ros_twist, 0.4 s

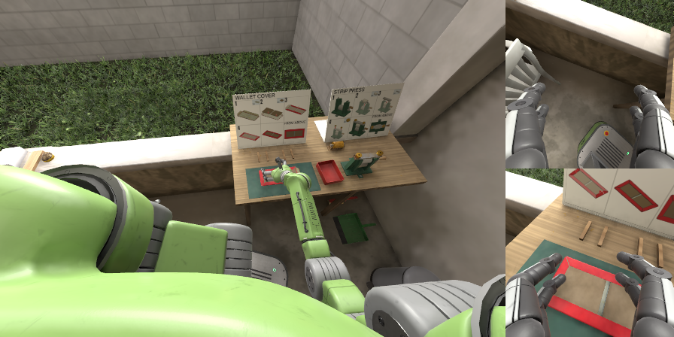R 570 31 55, 59 46 -66, 68 -73 9, 81, tips 18 -49 147, 18 48 147, -18 49 147, -18 -47 147. L 166 458 198, 50 33 -80, 64 -76 8, 126, tips 18 74 147, 18 -74 147, -18 -74 147, -18 74 147. Base. Camera 98 18 809, 51 13 -85, 24 -97 0

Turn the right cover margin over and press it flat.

right_twist: {linear: {x: 0.022, y: -0.199, z: 0.017}, angular: {x: 0.24, y: 0.20, z: 0.00}}
right_gripper: {position: 0.081}
right_thumb: {thumb_x: 0.000, thumb_y: 0.000, thumb_z: 0.000}
right_index: {index_x: 0.000, index_y: 0.000, index_z: 0.000}
right_middle: {middle_x: 0.000, middle_y: 0.000, middle_z: 0.000}
right_ring: {ring_x: 0.000, ring_y: -0.002, ring_z: -0.003}
left_twist: {linear: {x: -0.001, y: -0.001, z: 0.000}, angular: {x: 0.00, y: 0.00, z: 0.00}}
left_gripper: {position: 0.126}
left_thumb: {thumb_x: 0.000, thumb_y: 0.000, thumb_z: 0.000}
left_index: {index_x: 0.000, index_y: 0.000, index_z: 0.000}
left_middle: {middle_x: 0.000, middle_y: 0.000, middle_z: 0.000}
left_ring: {ring_x: 0.000, ring_y: 0.000, ring_z: 0.000}
cmd_vel: {linear: {x: 0.000, y: 0.000}, angular: {z: 0.000}}
